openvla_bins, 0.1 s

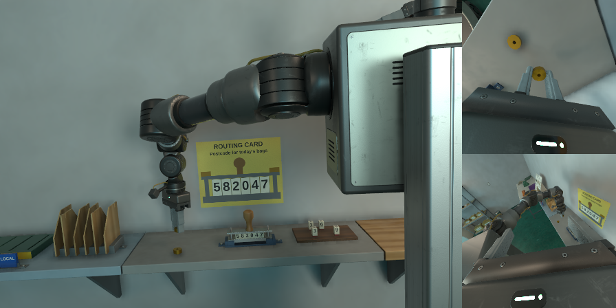R 338 -286 912, -92 33 22, 24 3 97, 110. L -172 239 1235, 6 99 14, -58 -8 81, 26. Base. Camera 451, -7 -99 -13

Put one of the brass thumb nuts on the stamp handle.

128 128 128 128 128 128 255 146 122 124 125 91 123 37 128 128 128
